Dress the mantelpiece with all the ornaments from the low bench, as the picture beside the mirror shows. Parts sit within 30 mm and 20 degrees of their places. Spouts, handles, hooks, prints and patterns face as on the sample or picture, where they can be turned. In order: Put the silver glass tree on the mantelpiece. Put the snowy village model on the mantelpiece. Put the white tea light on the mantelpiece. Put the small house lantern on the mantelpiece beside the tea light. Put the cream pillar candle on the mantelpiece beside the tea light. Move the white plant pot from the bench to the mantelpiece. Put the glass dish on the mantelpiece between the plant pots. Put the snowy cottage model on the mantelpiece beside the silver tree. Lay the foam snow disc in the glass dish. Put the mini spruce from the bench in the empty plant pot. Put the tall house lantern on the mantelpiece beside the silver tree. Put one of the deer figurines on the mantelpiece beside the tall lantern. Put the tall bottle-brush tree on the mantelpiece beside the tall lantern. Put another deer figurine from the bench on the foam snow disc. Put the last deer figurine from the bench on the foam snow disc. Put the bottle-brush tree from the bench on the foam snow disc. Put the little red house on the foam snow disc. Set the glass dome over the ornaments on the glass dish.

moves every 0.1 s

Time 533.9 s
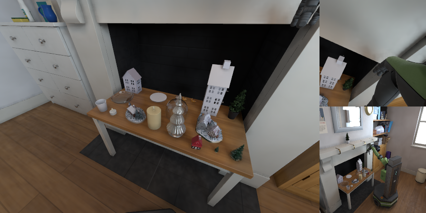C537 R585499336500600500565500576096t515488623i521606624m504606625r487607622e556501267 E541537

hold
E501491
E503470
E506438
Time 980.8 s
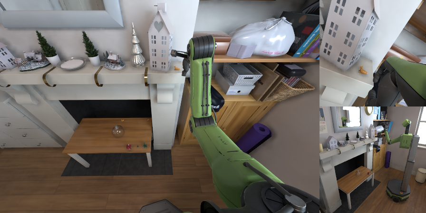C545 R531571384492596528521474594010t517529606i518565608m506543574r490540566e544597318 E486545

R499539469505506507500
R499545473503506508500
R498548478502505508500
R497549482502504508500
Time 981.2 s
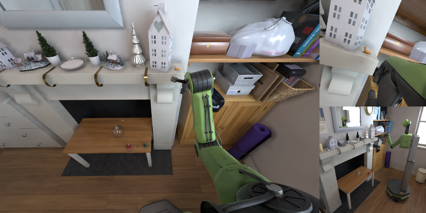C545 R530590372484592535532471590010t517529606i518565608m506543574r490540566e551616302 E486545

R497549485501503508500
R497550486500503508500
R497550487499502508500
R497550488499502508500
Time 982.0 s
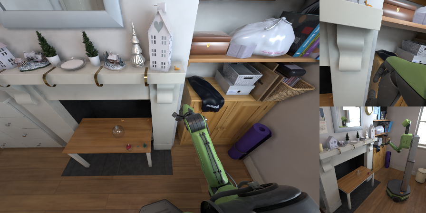C545 R528629362467587536543480588010t517529606i518565608m506543574r490540566e560633267 E486545

R499505499500500501500
hold
hold
hold
Rt501497504i499504506m500500504
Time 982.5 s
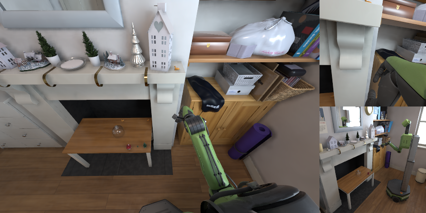C545 R528630362466587536543480588011t517529607i518565608m506543574r490540566e560633265 E486545

Rt501487514i499516515m499505523
Rt501475517i502530516m498528543
Rt500467512i505532509m499552543
Rt497473503i505522501m501551525
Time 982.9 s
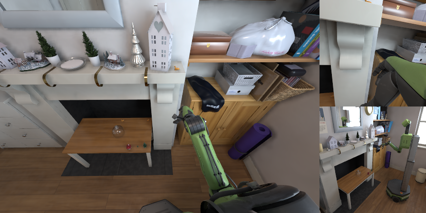C545 R528630362466587536543480588078t518498625i520600625m504581623r490540566e560633265 E486545

Ri505509499m502536507
Rt498494498i503503499m501517500
hold
hold
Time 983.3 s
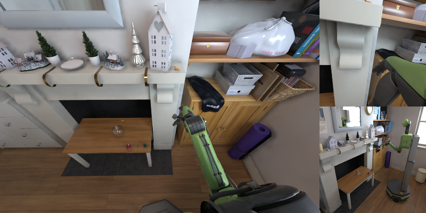C545 R528630362466587536543480588096t516488623i524605624m506606625r490540566e560633265 E486545

hold
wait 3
B501500504
B504500515
B507500531
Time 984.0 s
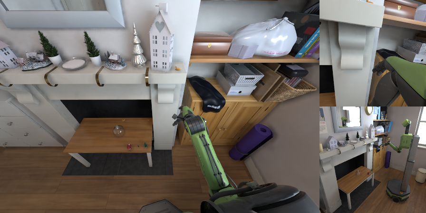C545 R527630362466587536543480588096t516488623i524605624m506606625r490540566e560633266 E486545

R498501501 B511500547
B514501559
B516501565
R499500501 B516501565
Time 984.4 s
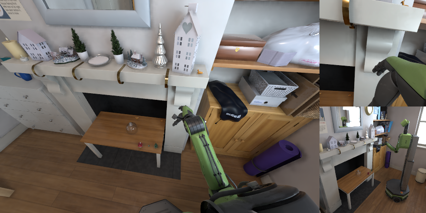C545 R527630362466587536543480588096t516488623i524605624m506606625r490540566e560634265 E486545

B515501560
B513501551
B509500537
B505500521
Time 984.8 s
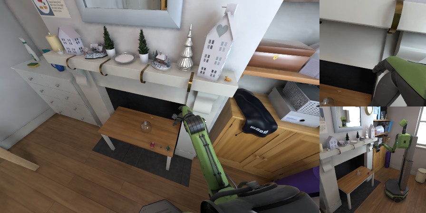C545 R527630362466587536543481588096t516488623i524605624m506606625r490540566e560633265 E486545

R501499498
R502499498
hold
hold
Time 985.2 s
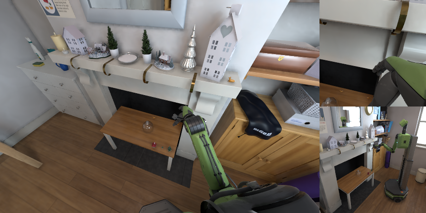C545 R528630362466587536543480588096t516488623i524605624m506606625r490540566e560633266 E486545

hold
hold
hold
hold
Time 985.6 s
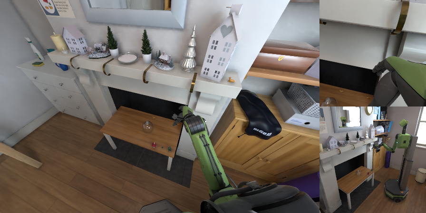C545 R528630362466587536543480588096t516488623i524605624m506606625r490540566e560633265 E486545

hold
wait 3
R500501500
R500504500e500504500
R500509500e500509500
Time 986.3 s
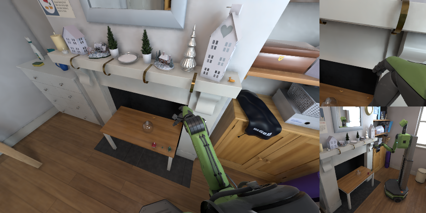C545 R528631362466587536543480588096t516488623i524605624m506606625r490540566e560633265 E486545

R500514500e500515501
R500518500e500519500
R500523500e500521499
R500526500e500522497
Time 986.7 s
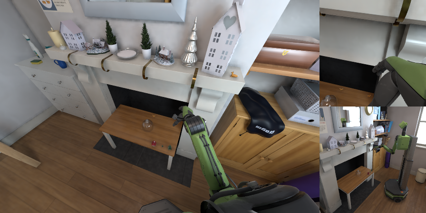C545 R528631362466587536543480588096t516488623i524605624m506606625r490540566e560633265 E486545

R499524500e500522498
R499522500e500521499
R500521500e500521499
R500521499e500521500
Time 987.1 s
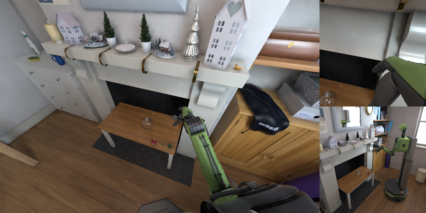C545 R528632362466587536543480588096t516488623i524605624m506606625r490540566e561634264 E486545

R500521500e500521500
R499519500e500521501
R499519500e500521501
R500521500e500521500
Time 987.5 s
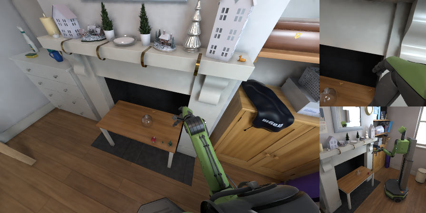C545 R528632362466587536543480588096t516488623i524605624m506606625r490540566e560634264 E486545

R500521500e500521500
R500521500e500521500
R499521500e500521500
R499521500e500521500
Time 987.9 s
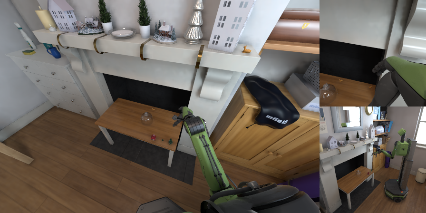C545 R528632362466587536543480588096t516488623i524605624m506606625r490540566e560634264 E486545

R500521500e500521500
R500521500e500521500
R500521500e500521500
R500520500e500521500
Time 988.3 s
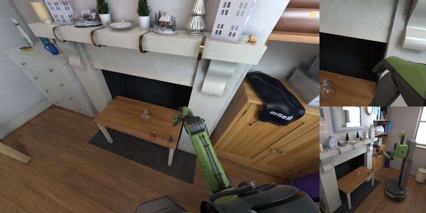C545 R528632362466587536543480588096t516488623i524605624m506606625r490540566e560634264 E486545

R500517500e500520502
R500511500e499517503
R499506500e499510502
hold
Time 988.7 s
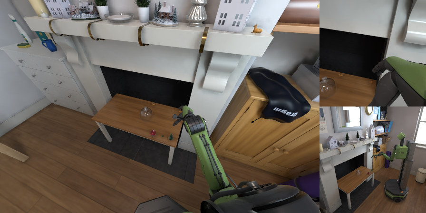C545 R528630362466587536543480588096t516488623i524605624m506606625r490540566e560633265 E486545

hold
hold
hold
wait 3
R501502500t500502501i500499501m500499500
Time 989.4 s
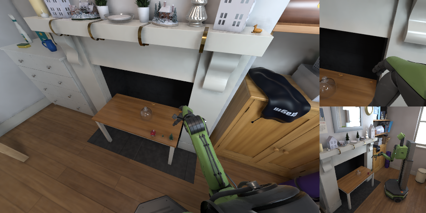C545 R527630362466587536543480588096t516488623i524605624m506606625r490540566e560633265 E486545

R501513501500501502500t499515501i500486501m500490500
R502525502500502505500t500517501i500484501m500488500
R503538502500503508500t500514500i500488500m501488500
R504547502500504509500t500512500i500489500m501488500
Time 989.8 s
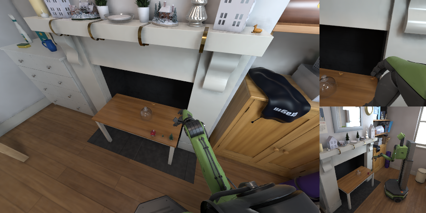C545 R528640363461585537547483587073t515504624i524590625m506594625r490540566e562634260 E486545

R505552502500504510500t500507500i500495500m500488500
R505552503500505510500t500505500i500495500m500495500
R505553503499505510500i500497500m500495500
R504553503500505510500t500503500m500499500
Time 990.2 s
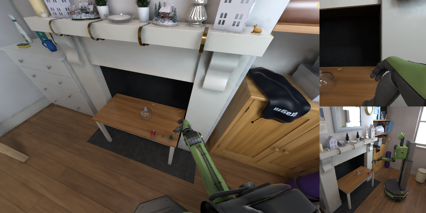C545 R530663364452578539555492583057t515512624i524583625m506584625r490540566e562635254 E486545

R503552503500504509500t500501500m500497500
R502549503500504508500t500504500i500498500
R501541503500503506500t500499500i500499500
R500530503500502504500
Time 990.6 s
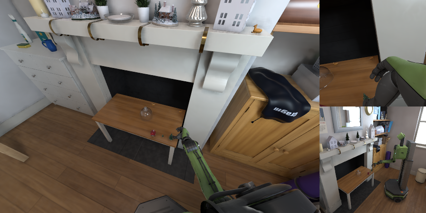C545 R530685365445572542560499580052t515514624i524581625m506582625r490540566e557636254 E486545

R500515502
hold
hold
hold
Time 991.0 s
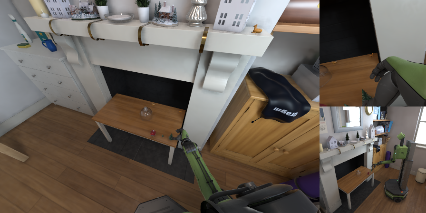C545 R530688366444571543560500580054t515512624i524581625m506581625r490540566e556636255 E486545

hold
hold
R496510503
R493521506500499500500
R491525507
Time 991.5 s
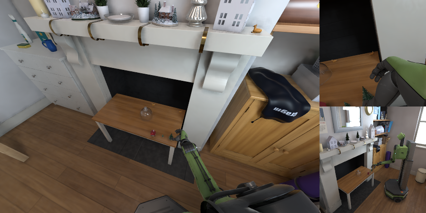C545 R528693367443571542560500580054t515512624i524581625m506581625r490540566e554636258 E486545

R492524506500499500500
R494518505
R496513504
R497510502
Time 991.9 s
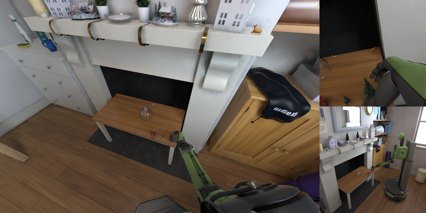C545 R525701369443571542559500581054t515512624i524581625m506581625r490540566e549636264 E486545

R498508501500500500500
R499504501
hold
hold
Rt500504500i500496500m500496500
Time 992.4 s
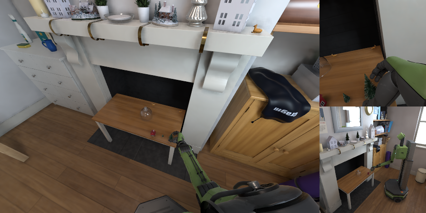C545 R525703369443571542559500581054t515512624i524581625m506581625r490540566e548635266 E486545

Rt500505500i500495500m500495500
Rt500505500i500495500m500495500
Rt500504500i500495500m500495500
Rt500504500i500495500m500495500
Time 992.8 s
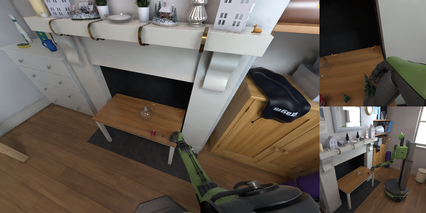C545 R525703369443571541559500581043t515517624i524575626m506575625r490540566e548635266 E486545

Ri500495500m500495500
Rt500504500i500495500m500495500
Rt500504500i500495500m500495500
Rt500504500i500495500m500495500
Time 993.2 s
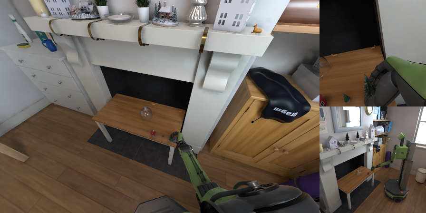C545 R525703369443571541559500581032t516522624i524568626m506569625r490540566e548635266 E486545

Rt499504500i500494500m500495500
Rt499504500i500494500m500495500
Rt500501500i500494500m500498500
Rt500502499i500499499
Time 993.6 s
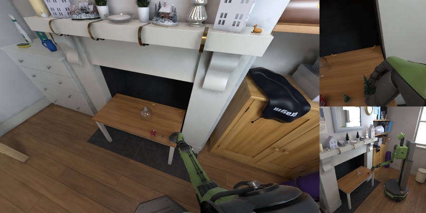C545 R525703370443571542559500581025t515524625i524563626m506565626r490540566e548635266 E486545

Rt501507499i499498499m500497499r500500499
Rt501509499i499498499r500500497
Rt500507499m500498499
Ri500496499m500497499r500500497
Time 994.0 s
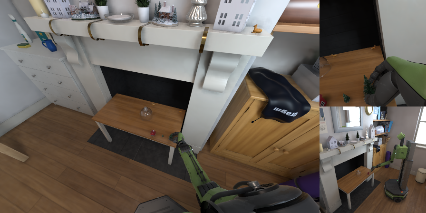C545 R525703369443571541559500581024t515525624i524563626m506565626r490540563e548635266 E486545

Rr500500497
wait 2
Rr500501498
R500499500
R501496499
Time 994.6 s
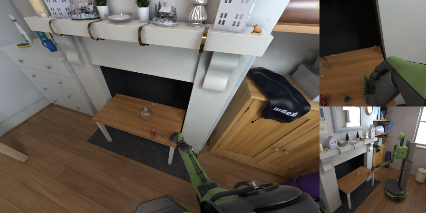C545 R525703369443571541559500581024t515525624i524563626m507565626r490541559e548635266 E486545

R502493499
R501491500
R500488500
R500486500
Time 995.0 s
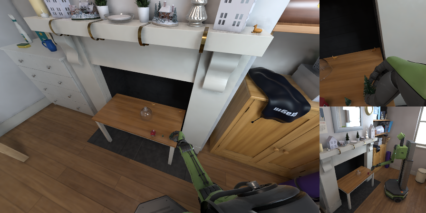C545 R525698369443571542559500581024t515525624i524563626m507565626r490541559e550636263 E486545

R500488500
hold
hold
hold
hold
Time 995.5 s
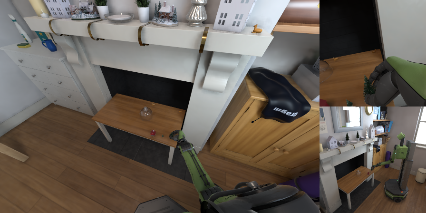C545 R525696369443571542559500581024t515525624i524563626m507565626r490541559e551636262 E486545

R500499500t502506499r500501500
R500496500e500497499
R500489500e500490500
R500482500e500483500
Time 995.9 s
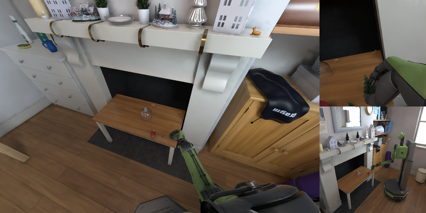C545 R525696369443571542559500581024t516525624i524563626m507564626r490542559e551637262 E486545

R500477499e501480499
R500474499e501479498
R500475500e501479499
R500478501e500479500
